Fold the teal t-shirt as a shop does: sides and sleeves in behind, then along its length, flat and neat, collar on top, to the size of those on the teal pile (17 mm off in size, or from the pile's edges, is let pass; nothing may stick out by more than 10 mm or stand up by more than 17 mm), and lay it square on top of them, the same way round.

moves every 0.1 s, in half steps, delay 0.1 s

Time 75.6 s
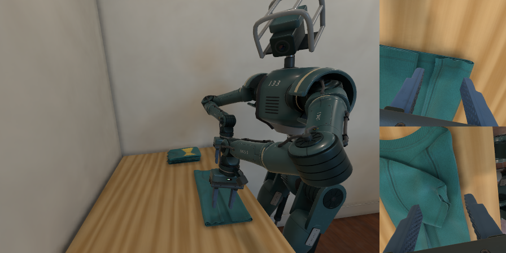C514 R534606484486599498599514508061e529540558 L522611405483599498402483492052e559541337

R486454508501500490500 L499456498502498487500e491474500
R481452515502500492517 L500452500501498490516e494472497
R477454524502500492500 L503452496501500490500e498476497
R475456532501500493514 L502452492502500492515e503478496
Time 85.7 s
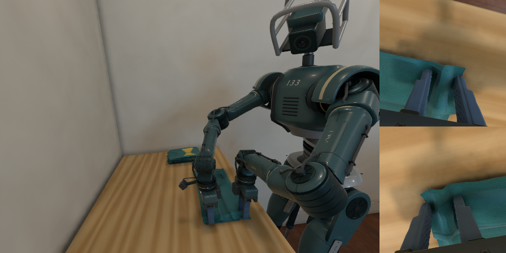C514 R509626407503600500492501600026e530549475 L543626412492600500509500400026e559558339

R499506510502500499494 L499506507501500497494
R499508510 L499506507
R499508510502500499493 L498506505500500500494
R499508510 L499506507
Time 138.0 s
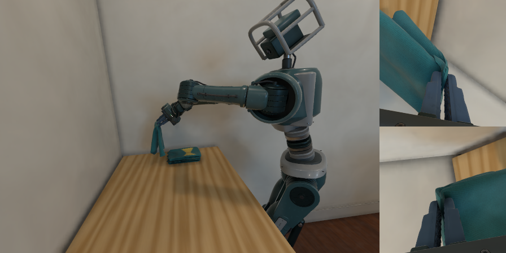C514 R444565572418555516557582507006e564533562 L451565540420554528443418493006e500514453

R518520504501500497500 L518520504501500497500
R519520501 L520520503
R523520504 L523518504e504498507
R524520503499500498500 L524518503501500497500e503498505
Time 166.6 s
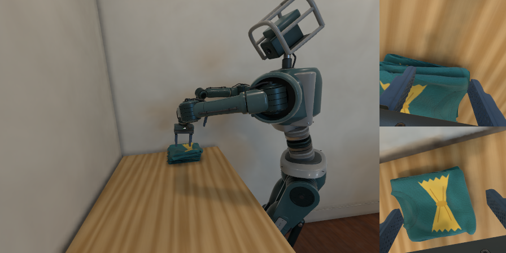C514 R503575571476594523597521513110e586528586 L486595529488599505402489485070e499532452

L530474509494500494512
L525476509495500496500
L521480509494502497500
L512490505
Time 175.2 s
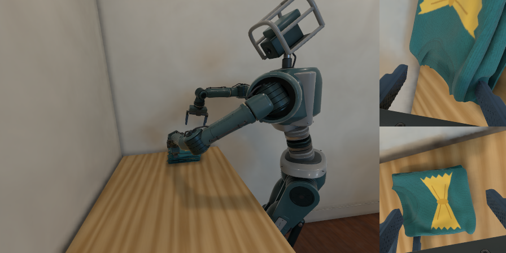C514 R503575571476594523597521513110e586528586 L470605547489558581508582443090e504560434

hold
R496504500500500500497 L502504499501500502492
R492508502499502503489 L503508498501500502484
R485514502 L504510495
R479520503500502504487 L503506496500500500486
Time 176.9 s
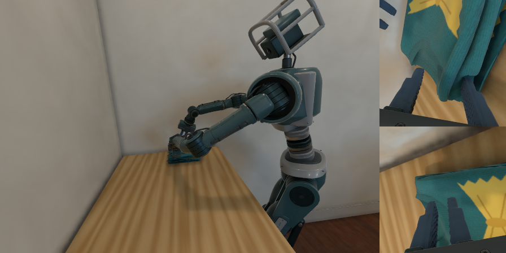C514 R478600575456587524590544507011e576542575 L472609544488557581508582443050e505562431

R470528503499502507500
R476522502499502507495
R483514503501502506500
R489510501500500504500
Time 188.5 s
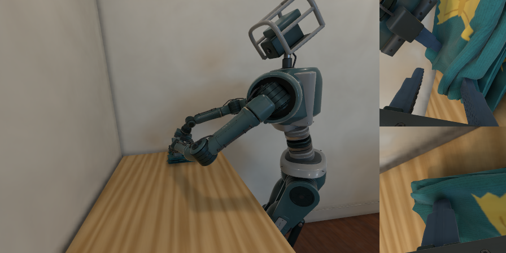C514 R469613577450583524586550506000e570549564 L472604547487537592506593463050e510569429

L500504509
L498504508
L498504508
L500504509498502501500
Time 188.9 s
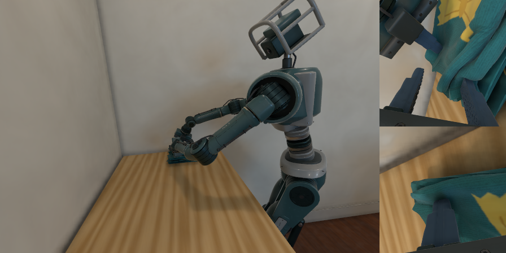C514 R469613577450583524586550506000e570549564 L472604549487537592506593463050e510570431

L500506509
L500506509500500500500
L500508509
L499506507
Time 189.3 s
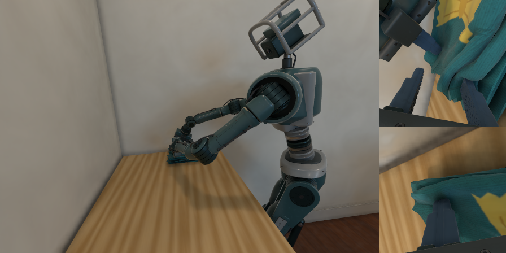C514 R469613577450583524586550506000e570549564 L472605550487538592505593463050e511570433

L499506507
L499506507
L499506507
L498506505
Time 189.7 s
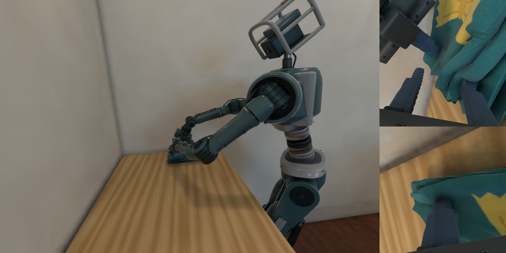C514 R469613577450583524586550506000e570549564 L472606552487537592505593463050e511571435

hold
L499506503
hold
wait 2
L500500500
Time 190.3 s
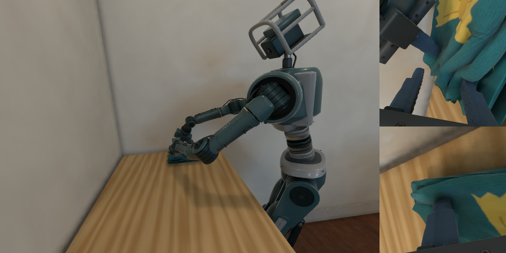C514 R469613577450583524586550506000e570549564 L472606552487537592505593463049e512571436

L499494498
L499492494
L500490491
L499490487
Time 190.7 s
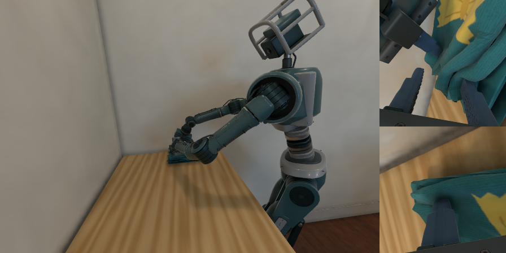C514 R469613577450583524586550506000e570549564 L472605551487538592505593463050e511570435

L500490484497500499500
L501492481
L501492481497500499500e484482475
L502494478496500500500e484480475
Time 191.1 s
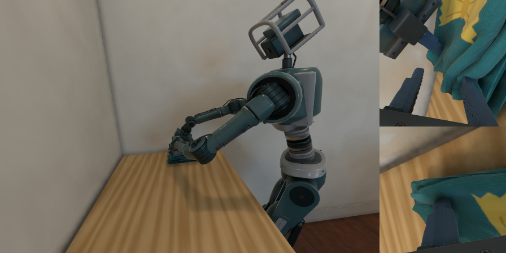C514 R469613577450583524586550506000e570549564 L473603547487539591505592462050e509568430

L501492477495500498500
L503496476495500498500
L501496477493500499500
L500494479493500499500
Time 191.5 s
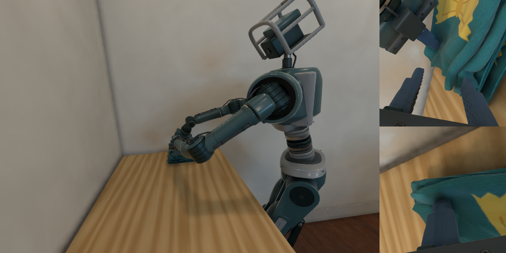C514 R469613577450583524586550506000e570549564 L473602542488543590506591458050e506565425

L502494478493500499500
L501496477493500499500
L502494478493500499500
L503492480493500499500
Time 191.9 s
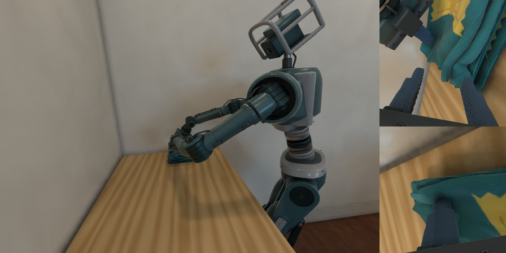C514 R469613577450583524586550506000e570549564 L474600537488547587506588453050e504562420

L504492482492500498500
L502492483492500498500
L503494485493500499500
L503494485493500499500
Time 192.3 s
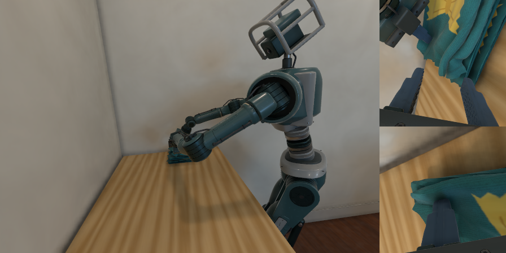C514 R469613577450583524586550506000e570549564 L475598533488552584507585448050e503559416

L502494487492500498500
L503494489
L502496492495500498500
hold
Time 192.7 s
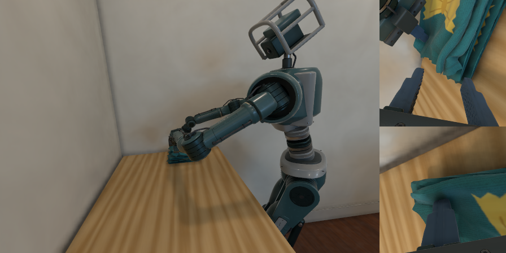C514 R469613577450583524586550506000e570549564 L475597530489556582508583444050e503558414

L500500500
L500502500
hold
L498500501500500500497
L496502505
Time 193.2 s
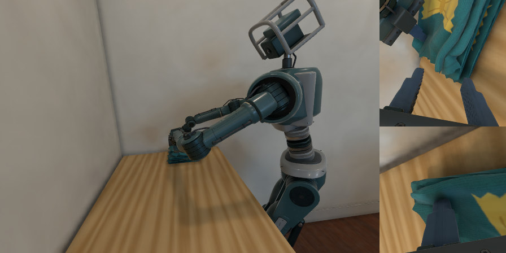C514 R469613577450583524586550506000e570549564 L475597530489558581508582443050e502557414

L494504510501500502496
L492506514
L488508516500500500496
L487508518
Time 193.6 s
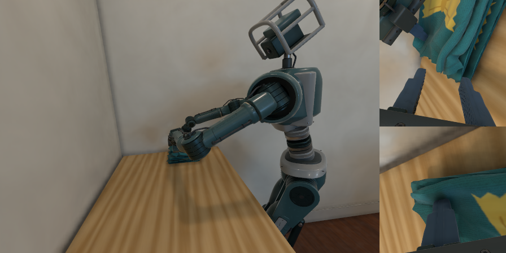C514 R469613577450583524586550506000e570549564 L474598532488557581508582443042e502558416

L487510518500500500497
L488510520
L489510522500500500496e497498527
L489512522
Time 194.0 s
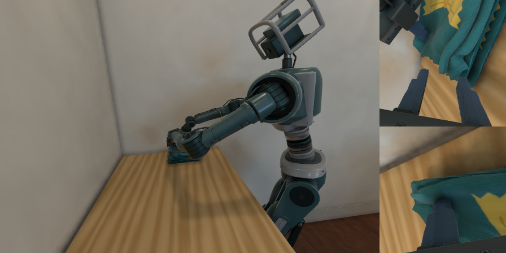C514 R469613577450583524586550506000e570549564 L472600536488557581508582443035e502558421

L489514522500500500497
L490516524
L490516524
L492516523
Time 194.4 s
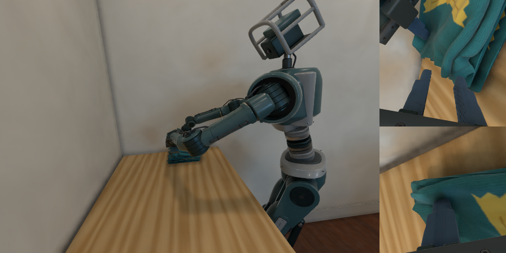C514 R469613577450583524586550506000e570550564 L469602541488557581507582443031e502559427

L496516523
L498516522
L497514520
L496514518
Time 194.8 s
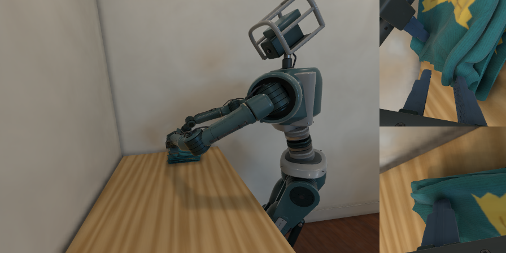C514 R469613577450583524586550506000e570550564 L469606546488557581507582444031e504560433

L496514518
L498512517499500498500
L498510513
hold
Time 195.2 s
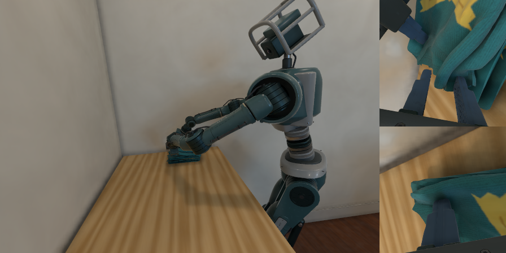C514 R469613577450583524586550506000e570550564 L468608550489557581508582443031e505561438

hold
hold
hold
L499498503498500501507
L498496505496500500500
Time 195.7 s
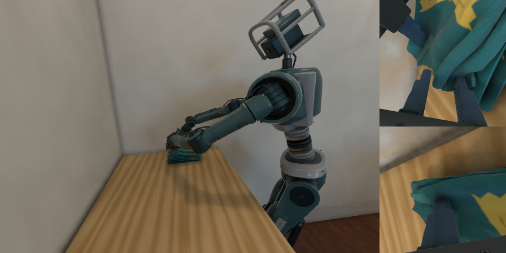C514 R469613577450583524586550506000e570550564 L468608550489557581508582443031e506562439

L498498505492500498500
L498502505487500498500
L497504504483500498500
L499504503477500496500
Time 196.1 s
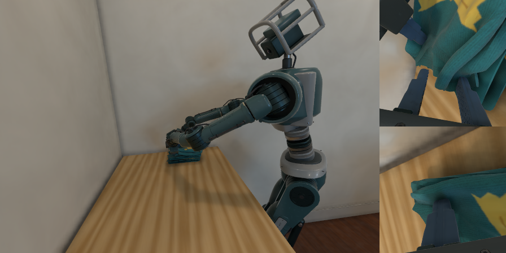C514 R469613577450583524586550506000e570550564 L468608551489563577508577437038e505559442

L499504503477500496500
L500504504477500496500
L500504504477500496500
L499504503480500497500
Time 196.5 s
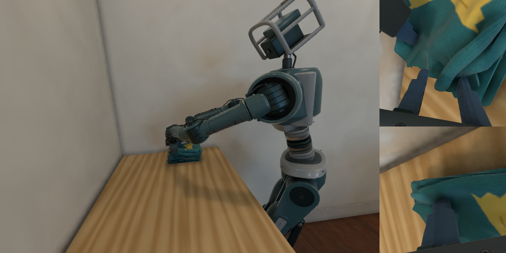C514 R469613577450583524586550506000e570550564 L468609552491575565510566425038e505554449

L499504503485500497500
L499502503490500499500
hold
hold
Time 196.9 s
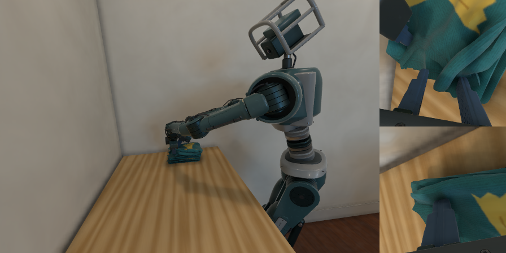C514 R469613577450583524586550506000e570550564 L468609552492582557511558419038e506551455

hold
hold
L498502501
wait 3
L498502501499500498492
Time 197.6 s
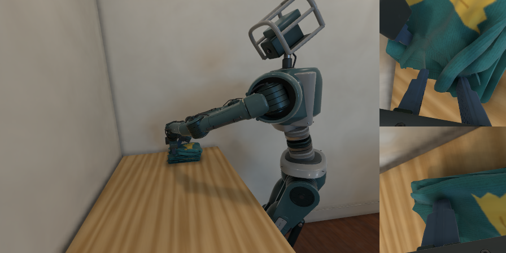C514 R469613577450583524586550506000e570550564 L468609552492582557511558419038e506551456

hold
L500500500
L500500500
L499500498500500500493
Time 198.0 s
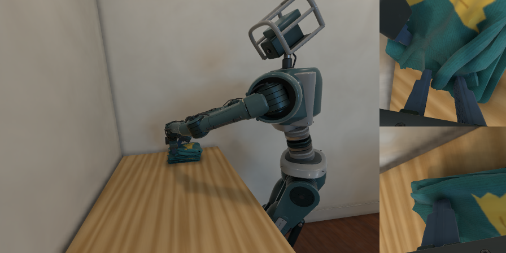C514 R469613577450583524586550506000e570550564 L468609552492582557511557419030e506551456

hold
hold
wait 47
L500502500500500500492
L499502498
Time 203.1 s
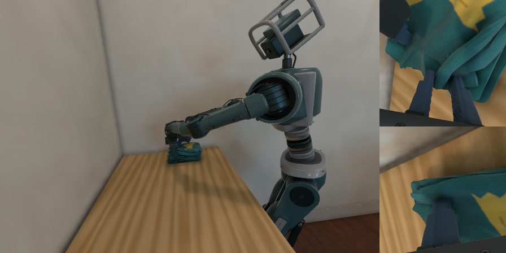C514 R469613577450583524586550506000e570550564 L468609552492582557511557419023e506551455

hold
hold
L500500500500500500494
hold
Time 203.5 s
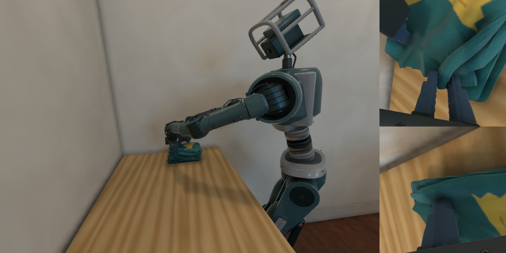C514 R469613577450583524586550506000e570550564 L468609552492582557511557419011e506551455

L499500498500500500497
hold
L498502501500500500505
L498502501500500500495
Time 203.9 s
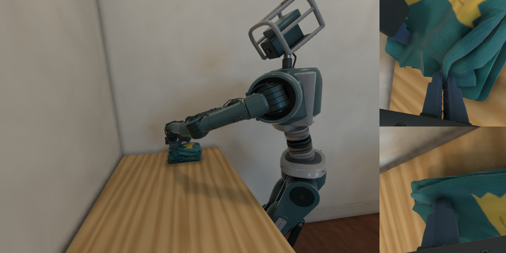C514 R469613577450583524586550506000e570550564 L467609551492582557511558419004e506551454

hold
hold
L500500500
hold
L500502500
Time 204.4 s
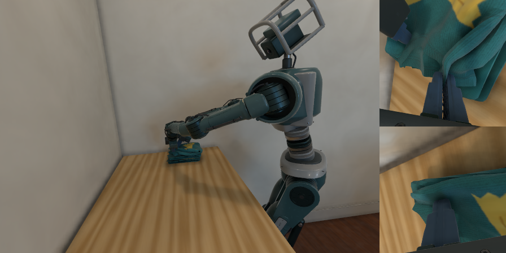C514 R469613577450583524586550506000e570550564 L468609551492582557511558419004e506551455

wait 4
L500498500
L500494500503498501500
L498492501505498502500
L498494501507500501500
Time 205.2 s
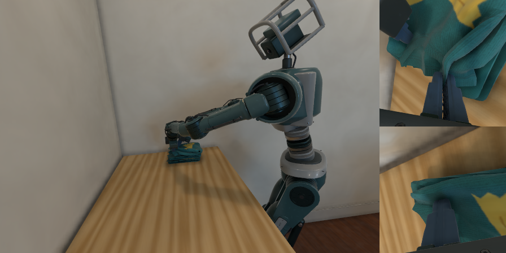C514 R469613577450583524586550506000e570550564 L468608551491581558511559420004e505551453

L497492499507500501500
L499490498508500502500
L500490500510500501500e492500477
L499492498512500500500e492502477
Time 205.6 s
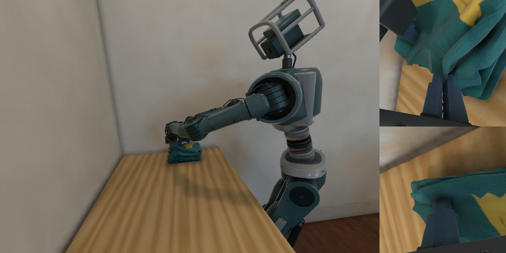C514 R469613577450583524586550506000e570550564 L468606551490577563511563423004e504552450

L499492498513500502500
L500492496514500501500
L500490496517502502500
L499490494518502504500
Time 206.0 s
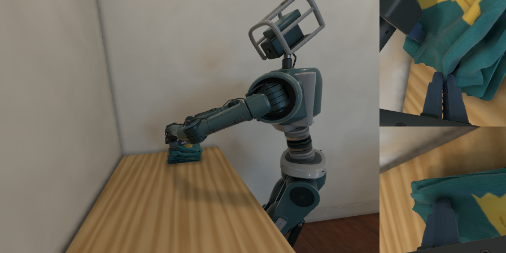C514 R469613577450583524586550506000e570550564 L468604550490571570510571430004e503553445

L500492491518500504500
L500494491520500503500
L500498491519500501500
L500502491517500502500
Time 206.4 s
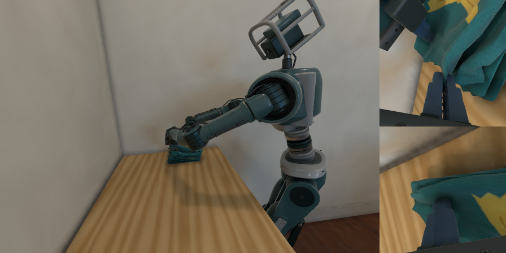C514 R469613577450583524586550506000e570550564 L468602548489560579508580441004e503557437

L500502491518500504500
L500502491517500502500
L498502492517500502500
L499504494515500503500
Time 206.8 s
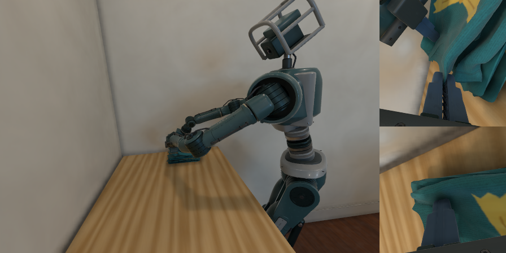C514 R469613577450583524586550506000e570550564 L468602546488549586507587451003e504562432

L501504493513500502500
L499502494510500501500
hold
L499502498
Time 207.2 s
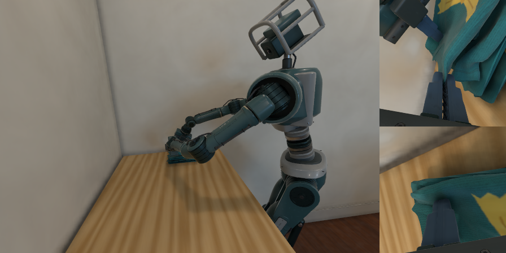C514 R469613577450583524586550506000e570550564 L467603545487541590506591459003e507567429

L500502500502500499500
hold
hold
hold
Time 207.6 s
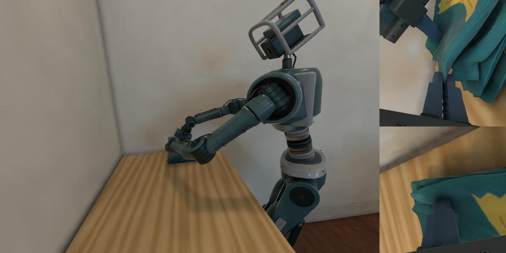C514 R469613577450583524586550506000e570550564 L467603544487540590506591460003e508567429

L499502498
L499506498501502502500
L500510496503502501500
L500512496504500500500
L500512496504500500500
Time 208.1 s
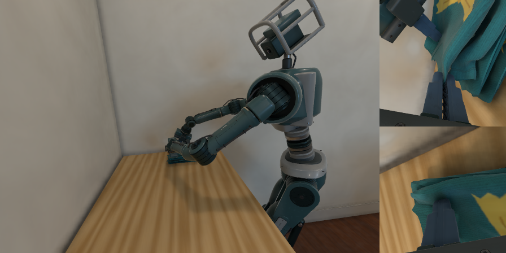C514 R469613577450583524586550506000e570550564 L467604544487539591505592461003e509569429

L500512496505500502500
L501514497505500502500
L499514498505500502500
L501514497504500500500
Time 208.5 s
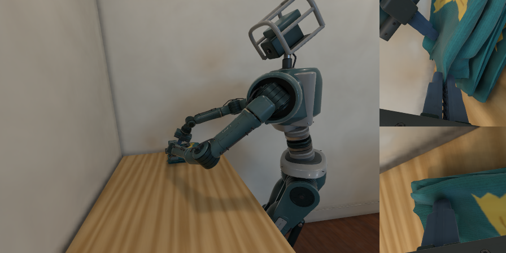C514 R469613577450583524586550506000e570550564 L467607543487536593504593465003e512572428

L501514497504500500500
L501514497504500500500
L500512500504500500500
L500510500
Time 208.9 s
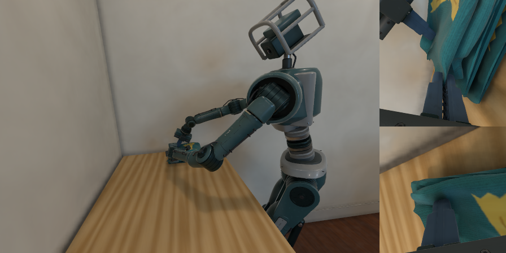C514 R469613577450583524586550506000e570550564 L467609542487533594504595468003e515576429

L500508500503500501500
hold
hold
hold
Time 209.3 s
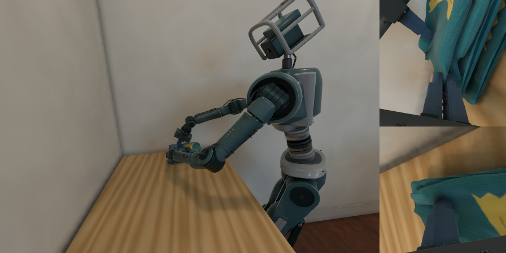C514 R469613577450583524586550506000e570550564 L468611542487531594504595469003e517578430

L498500501500500500510
L498498501500500500515
L498496501
L500496500
L500496500
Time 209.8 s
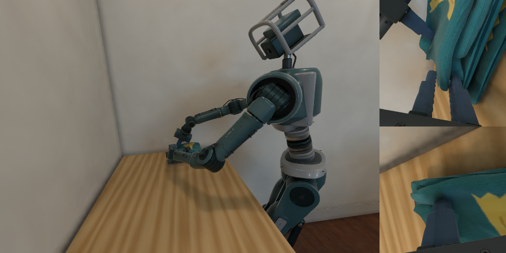C514 R469613577450583524586550506000e570550564 L467610542487531594504595469018e516577430

L499496498
L500496491
L501498486499500498500
L501498481497500499500
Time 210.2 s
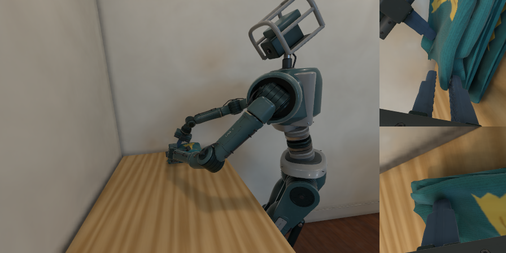C514 R469613577450583524586550506000e570550564 L468609542487531594504595469018e516577429

L500494479497500499500
L500494479496500500500
L502492478495500498504
L504488477490500499500e474468466
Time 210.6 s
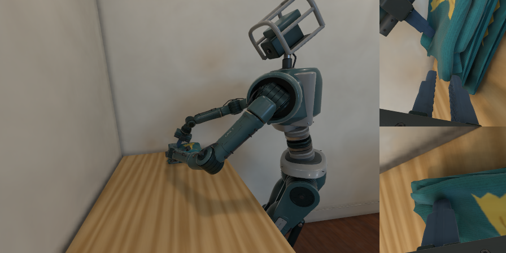C514 R469613577450583524586550506000e570550564 L468608537487533593504594467018e514576423

L505486477487500498503e466454464
L508482477483500498500e461444467
L513480479480500497503e462440473
L516478484477500496500
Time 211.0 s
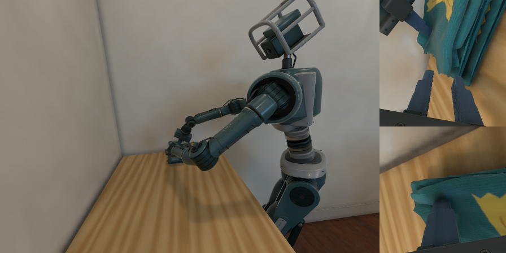C514 R469613577450583524586550506000e570550564 L470605532487542590506591458026e508567416

L517480489477500495500
L517480493479498496500
L516480496480498497503
L517480497480500497500
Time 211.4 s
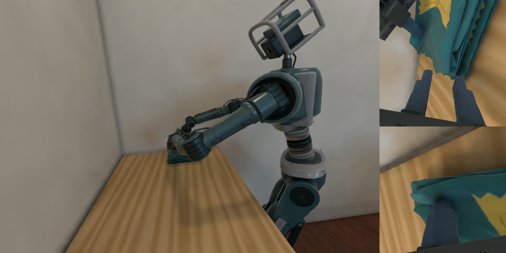C514 R469613577450583524586550506000e570550564 L474600529489556582508583444029e502557413

L517480497482500496500
L519480501482500496500
L519482501482500496503
L520482503485500497500
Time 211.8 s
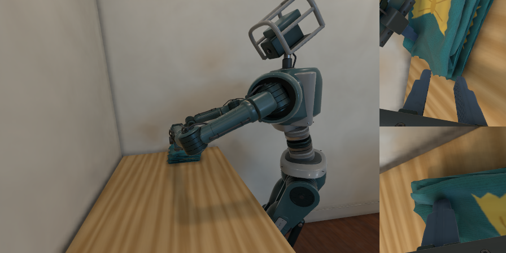C514 R469613577450583524586550506000e570550564 L478596528490568573509574433032e500552415

L519484501487500498500
L514486501487500498500
L510488501490500499500
L508494502495500498500
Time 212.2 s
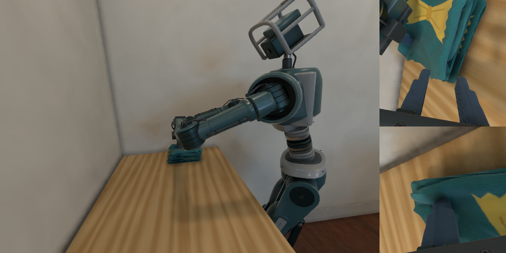C514 R469613577450583524586550506000e570550564 L481592528491575565510566426035e498549418

hold
hold
hold
R504498500
